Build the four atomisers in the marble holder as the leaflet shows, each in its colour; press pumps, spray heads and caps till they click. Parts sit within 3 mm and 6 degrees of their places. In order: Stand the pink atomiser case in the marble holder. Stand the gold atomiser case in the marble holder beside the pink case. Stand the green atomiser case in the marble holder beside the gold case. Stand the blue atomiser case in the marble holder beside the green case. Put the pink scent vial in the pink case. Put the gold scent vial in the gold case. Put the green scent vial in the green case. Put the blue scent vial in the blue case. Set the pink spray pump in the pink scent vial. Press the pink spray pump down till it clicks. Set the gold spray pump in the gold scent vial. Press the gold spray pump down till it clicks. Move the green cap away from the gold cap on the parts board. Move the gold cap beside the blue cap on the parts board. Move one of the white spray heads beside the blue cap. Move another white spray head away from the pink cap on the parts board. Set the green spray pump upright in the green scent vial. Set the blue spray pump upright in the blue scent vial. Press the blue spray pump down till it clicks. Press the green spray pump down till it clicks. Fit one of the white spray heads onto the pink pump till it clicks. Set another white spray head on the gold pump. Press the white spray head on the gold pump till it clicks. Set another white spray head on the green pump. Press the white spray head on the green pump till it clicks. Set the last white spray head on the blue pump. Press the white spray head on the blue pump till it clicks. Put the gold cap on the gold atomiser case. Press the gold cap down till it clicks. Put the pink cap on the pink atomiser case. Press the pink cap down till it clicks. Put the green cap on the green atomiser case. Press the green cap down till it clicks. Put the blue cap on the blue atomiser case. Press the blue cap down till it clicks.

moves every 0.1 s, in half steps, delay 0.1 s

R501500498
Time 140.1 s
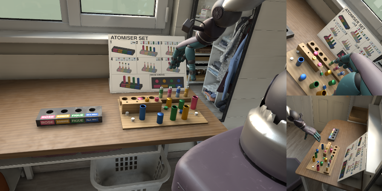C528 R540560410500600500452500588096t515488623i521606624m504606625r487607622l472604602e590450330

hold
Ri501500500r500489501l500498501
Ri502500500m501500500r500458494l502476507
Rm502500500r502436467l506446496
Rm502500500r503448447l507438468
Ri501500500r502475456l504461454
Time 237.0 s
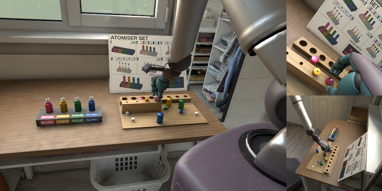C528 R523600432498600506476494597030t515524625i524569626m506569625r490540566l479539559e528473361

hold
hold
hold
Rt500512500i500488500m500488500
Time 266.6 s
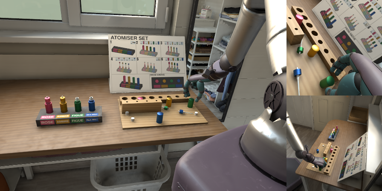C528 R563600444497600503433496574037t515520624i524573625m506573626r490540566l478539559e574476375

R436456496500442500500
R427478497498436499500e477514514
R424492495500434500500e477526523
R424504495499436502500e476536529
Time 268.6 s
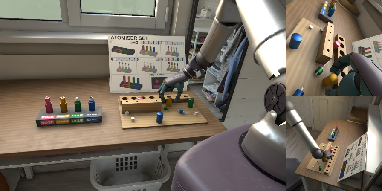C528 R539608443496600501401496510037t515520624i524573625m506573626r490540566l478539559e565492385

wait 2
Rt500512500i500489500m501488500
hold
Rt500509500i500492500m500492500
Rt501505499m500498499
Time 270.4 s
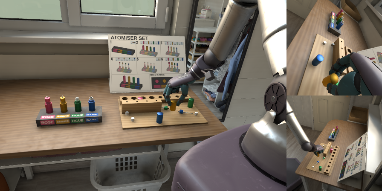C528 R540601418496600501401496511017t515531624i524563625m506563625r490541557l479540552e569475374

R500532474t500512496r499501499l500501499
hold
R500506496
Rr500502499
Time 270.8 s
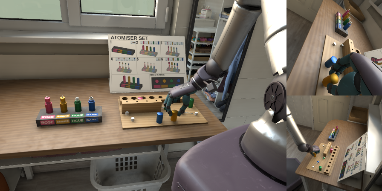C528 R540606413496600501401496511017t514531624i524563625m506563626r490542557l478541551e571477375

hold
hold
R500502500
R500506500
R501508498
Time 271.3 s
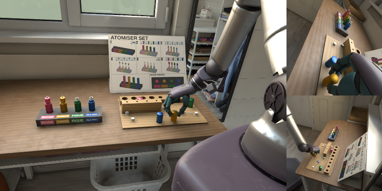C528 R540607413496600501401496510017t514531624i524563625m506563626r490543556l478542551e571477376

R501506498
hold
hold
hold
Rt501506499i499497500m500497499
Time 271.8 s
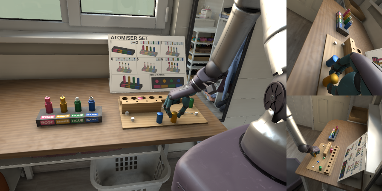C528 R540608413496600501401496511017t514531624i524563625m506563626r490543556l478542551e571478376

R501498498t499500500i500499500m500499500
Rt500498500i500502500m500502500
Rt500496500i500504500m500504500
Rt501494500i500508500m500509500r500499502l500499501
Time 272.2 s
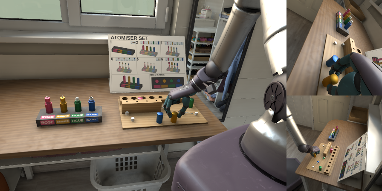C528 R540608413496600501401496511022t514528624i524565625m506565626r490543556l478542551e571478376

Ri500506500m500507500r500500504l500499504
Ri500503500r500499504l500499503
Rr500497504l501499505
R501498498m500499500r500497504
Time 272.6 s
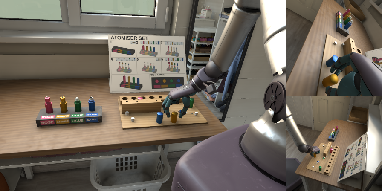C528 R540608413496600501401496511033t515523624i524571625m507572626r490542560l478540555e571478376

R501496498r500500503l500500503
R501488498r500501503l500500502
R501472498r500500502
R496454498r500500502
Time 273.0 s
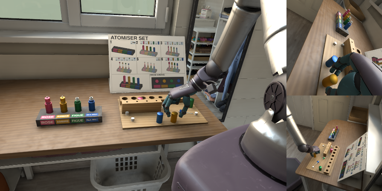C528 R540606413496600501401496511033t515523624i524571625m506571626r490541564l478540558e571476375

R492434499504498502500l501500501
R481438498510492502500r500500501
R467456501521484502500
R456480501527478503500l500499501
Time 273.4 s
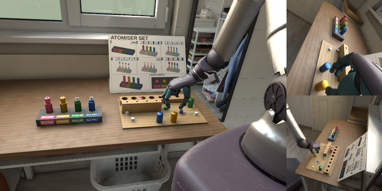C528 R537596413495600506400494506033t515523624i524571625m506570626r490541566l479540559e569469369

R449492502530476502500
R449498502530478502500e512500498
R451500503529478504500
R458500501524480504500
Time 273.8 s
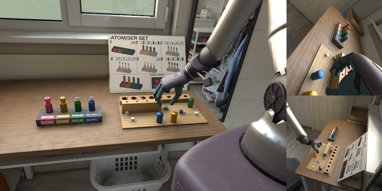C528 R528595414491597524401493490033t515523624i524571625m506570626r490540566l479539560e570469368

R468500499521484502500
R478498499514490502500
hold
hold
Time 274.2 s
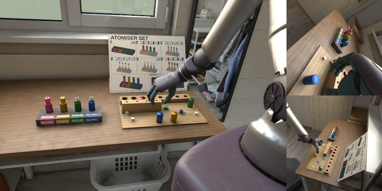C528 R523595415488594532402493482033t515523624i524571625m506570626r490540566l479539560e571469369

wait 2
Rt500496501i499505501m499496497
Rt500486502i497517502m499483486
Rt500474500i496528500m499475469
Rt500471498i495529497m500478460
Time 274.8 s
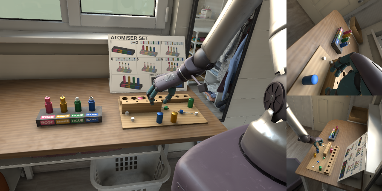C528 R523595415488594532402493482041t515515626i522582627m506559617r490540566l479539560e571469369

R501500498t501478497i494519496m501490468
Rt500488498m501498480
hold
Rm500500495
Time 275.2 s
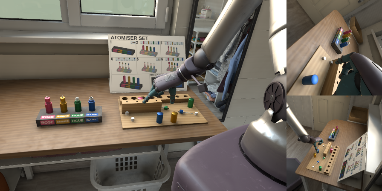C528 R523595415488594532402493482071t515488623i516606624m506543578r490540566l479539560e571469369

hold
hold
R499496497t500502501i499498501
R491486500t500516502i499482502
R477478503
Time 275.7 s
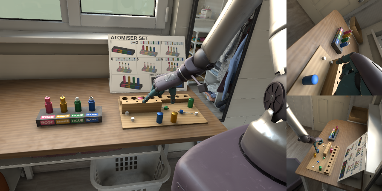C528 R523595415488594532402493482070t515489623i515605624m506543574r490540566l479539560e571469369

R447482507
R417494510502498501500t500505500i500490500
R395510511i500489500
R390522513503498499500t500500498i500489500
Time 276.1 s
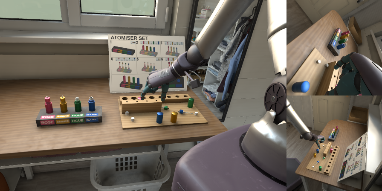C528 R512593417487594532402493481044t515505626i515584626m506543574r490540566l479539560e565470370

R397534512t500506499i500489500
R410542511t500509500i500489500e465550539
R443544506502500501500t500510500i500494500e485550539
R475540502t500510500i500495500e499542532
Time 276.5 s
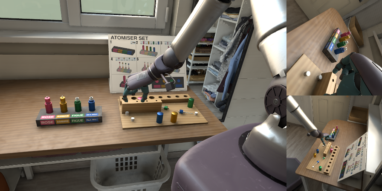C528 R494599419488594533402494481031t515510625i515571626m506543574r490540566l479539560e558478376

R496526500t500510500
Rt500511500
Rt500502499i500495499l500500499
Rt500506499i501492498m500500498r500500499l500501498
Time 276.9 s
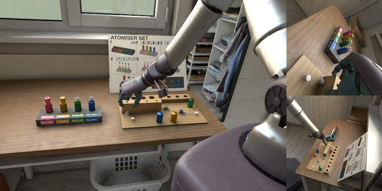C528 R492604419487593534402494481018t515523625i515568626m506543574r490540566l479539560e558481379

Rt500503500i500500499m500501500r500500501l501500500
R501500498i500503500m500500501r500500501
R503512499r500500501
R503524499502498501500
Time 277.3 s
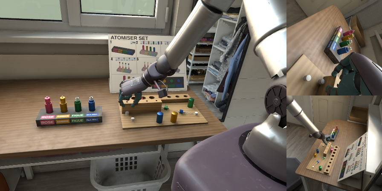C528 R492604419487593534402494481014t515526625i515566625m506544574r490540566l479539560e558481379

R503534499
R501538498
R500532500
R500524500
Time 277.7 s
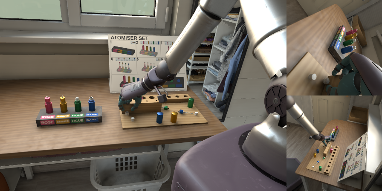C528 R492610419487593534402494480014t515526625i515567625m506543575r490540566l479539560e559487383

R501512498
hold
hold
hold
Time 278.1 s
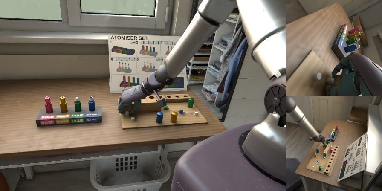C528 R492613419487593534402494480014t515526625i515567625m506543575r490540566l479539560e559488383

Rt500507500i500497501
hold
Ri500495500
Rt500506500i500493500
Rt500505500i500493500
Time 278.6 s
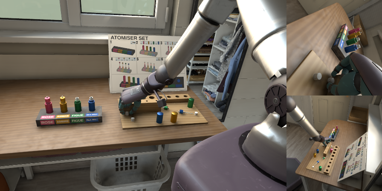C528 R492613419487593534402494480006t515532625i516563626m506543575r490540566l479539560e559488383

Rt500505500i501494500
Rt500502499i501496499
Rt500507497i501493497m500500498r500500498l500501499
Rt501510496i501490496m500500497r500500497l500500497
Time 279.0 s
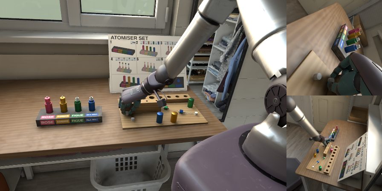C528 R492613419487593534402494480002t515535625i516559626m506543575r490540566l479539560e559488383

R502496496i501491497m500500497
R502488494m500500497r500500497l501500497
R502472494t501508498i501493498m500500497r500500497l501501497
R504452495t501505499i501495499m500500497
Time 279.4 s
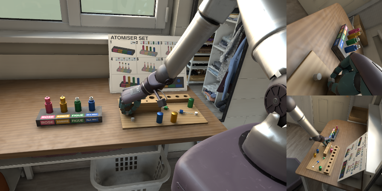C528 R492612419487593534402494480000t515536624i516559626m506544571r490540563l479539556e559487382

R509430493t501504499m500500497r500501497l500501498
R521422483
R546454463r500501499e534452467
R573500447
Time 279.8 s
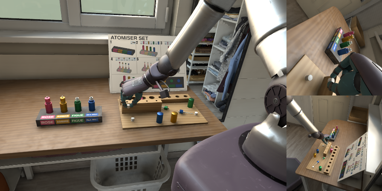C528 R495600417487593534402493480001t515535624i516559626m506544568r490541560l479540554e561476375

R585540439
R578556442
R553556458
R528546475
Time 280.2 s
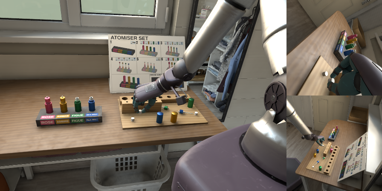C528 R509606407487593534402493480001t515535624i516559626m506544568r491541560l479540554e572480378

R511528490
hold
hold
R501500498
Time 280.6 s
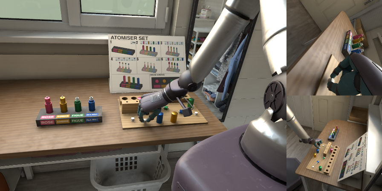C528 R511611405487593534402493480001t515535624i516559626m506544568r491541560l479540554e573482379

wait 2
R501502498
R501506498
R501506498
R500506500
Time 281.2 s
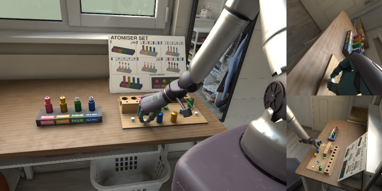C528 R511612405487593534402494480001t515535624i516559626m506544568r491541560l479540554e573483380

hold
R501500498
hold
hold
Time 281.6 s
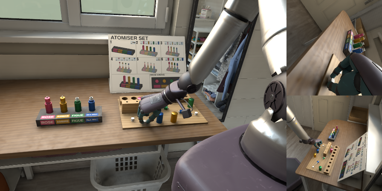C528 R511613405487593534402494480001t515535624i516559626m506544568r491541560l479540554e573484380

hold
Rt501504499i500497499r500500501l500500501
Rt500501500i500499500r500500501l500500501
Rt500499500i500501500r500500499l500500499
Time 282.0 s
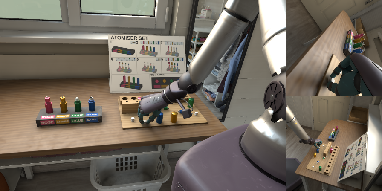C528 R511613405487593534402494480002t515535625i516559626m506544568r491541560l479540555e573484380

R501498498t500497500i500503500r500500499l500500499
Rt500495500i500505500
Rt500491499i499509499m500500502r500500502l500499502
R500498500t500494500i499506500m500500505r499500503l501498503
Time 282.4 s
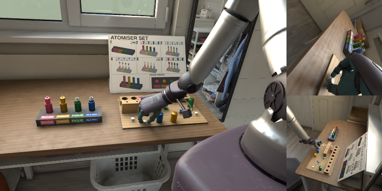C528 R511613405487593534402494480009t515530625i516564626m506544568r491541560l479540554e573484380

Rm500500505r499500504
Rm500499503l501499502
R501498498m500500502r500500502l500500502
R501494498i500499499r500500502
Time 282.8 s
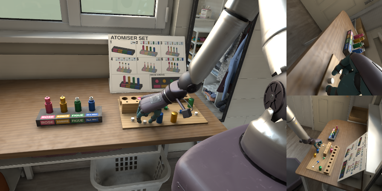C528 R511612405487593534402494480014t515526625i515568626m506543573r490541564l479538557e573484380

R499480502496500500500
R494464508488500497500r500500502l500500501
R484452526478500495500m500500501r500499501e428456471
R473444543470498494500l500501501e395460470
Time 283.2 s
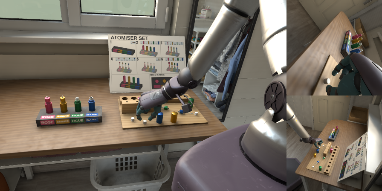C528 R510607407488595528402493480014t515526625i515567625m506543574r490541566l479538559e568479377

R465446555464498493500
R460452561458498491500
R459464563456498490500
R459472565456498490500
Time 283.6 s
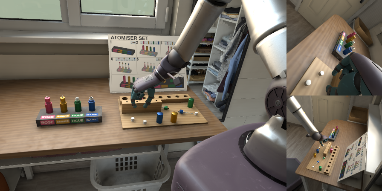C528 R503599417492600505402493480014t515526625i515567625m507543574r490540566l478539559e550478375

R458478567456500490500
R456486570458500491500
R454500570460500491500
R455514568462498492500
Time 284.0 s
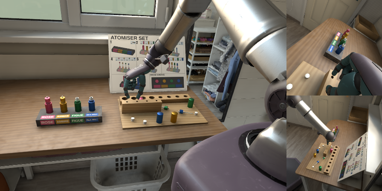C528 R495596429498598478402494481014t515526625i515567625m507543574r490540566l478539559e540494382

R468526549471498496500
R484534528482500496500
R495526511492500499500
hold
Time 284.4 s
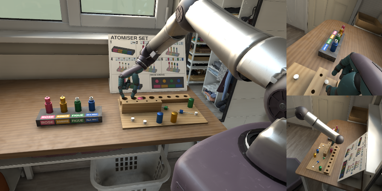C528 R491602435501593464402494481014t515526625i515567625m507543574r490540566l478539559e537513388

hold
hold
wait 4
R500498500
hold
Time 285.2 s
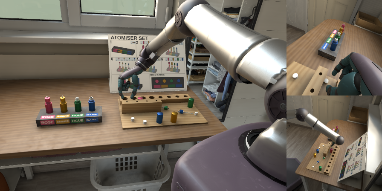C528 R491602435501593464402494481014t515526625i515567625m507543574r490540566l478539559e537514388

hold
hold
R497508488
R490520478497500501500
R488536477e500516500
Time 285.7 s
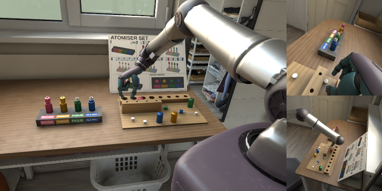C528 R490603434501593464402494481014t515526625i515567625m507543574r490540566l478539559e536514388

R492548483
R500544491
R500534496
R501518498
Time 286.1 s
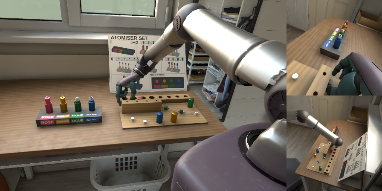C528 R489611432501593463402493481014t515526625i515567625m507543574r490540566l478539559e536519389

hold
hold
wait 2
Rt500506500i500496500
hold
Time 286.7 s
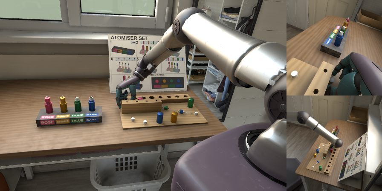C528 R489613432501593463402493481014t515526625i515567625m507543574r490540566l478539559e536520389

Rt500506500
Rt500505500i500496500
Rt500505500i500496500
Rt500505500i500496500
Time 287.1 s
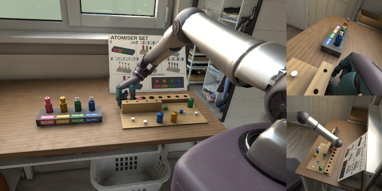C528 R489613432501593463402493481004t515533625i515562625m507543574r490540566l478539559e536520389

Rt500505500i501496500
Rt500504499i500497499m500500499
Rt500508497i501492497m500500497r500500498l501500498
Rr500500497
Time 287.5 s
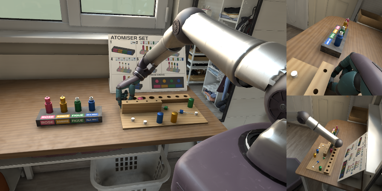C528 R489612432501593463402493481001t515536625i515561626m507543574r490540566l478539559e536520389

R502498501t501510497i502490498m500500497l501500497
R501494503i501491498m500500497r500500497
R500480504m500500497r500500497l501500498
R501458503i501491497m500500497l500500498
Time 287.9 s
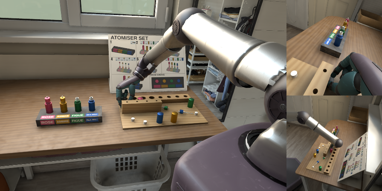C528 R489612432501593463402493481001t515536625i516560626m507544570r490540562l479539556e536520389

R500430500m500500497r500500497l500500498
R501404498
R505402485500512500500m500500497r500501497l500501498
R510428463500532500500e521380468
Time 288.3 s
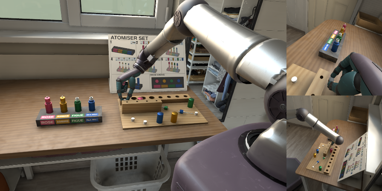C528 R488599433500593463402493481001t515536625i516560626m507544567r490540559l479540554e536507387

R515468441500550500500m500500497r500501498l500501498
R517500431500562500500
R520520430500566500500
R519528432500570500500t502510497m500501499r500501499l500501499
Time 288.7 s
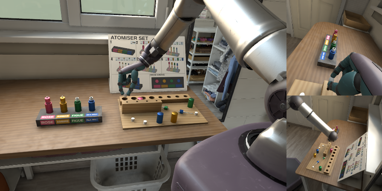C528 R490594423489593465401493512001t515536625i516560626m507544564r490541557l478541552e542486379

R519532432500570500500
R518534434500570500500
R518538438499564497500r499502499e559476495
R516540444499558497500
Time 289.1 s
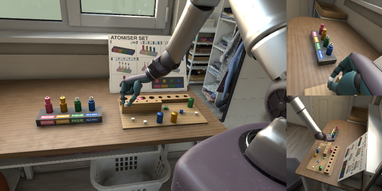C528 R492600412474593473416492553001t515536625i516560626m507545563r490542556l478542551e550478375

R513544449498550499500
R511546464498534499500e479516508
R507548483501518498500e468528514
R503534497e477524514
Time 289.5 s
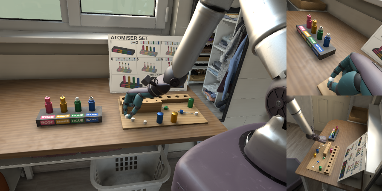C528 R494608404469593480433494574001t515536625i516560626m507545563r490543556l478542551e550480377

R502518501e490514509
hold
hold
hold
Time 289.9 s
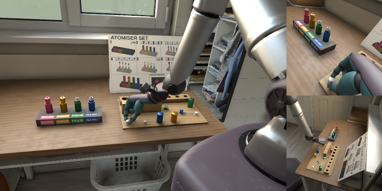C528 R494611404469593481434493575001t515536625i516560626m507545563r490543556l478542551e549482378

R500500500
R500502500
R501504498
hold
hold
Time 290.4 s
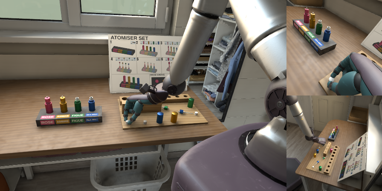C528 R494612404469593481434493575001t515536625i516560626m507545563r490543556l478542551e549483378

R501500498
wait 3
R501500498t501505499i501496499
R501502498t500499500i500499500
Rt500498500i500502500
R502498501t500496500i499504500
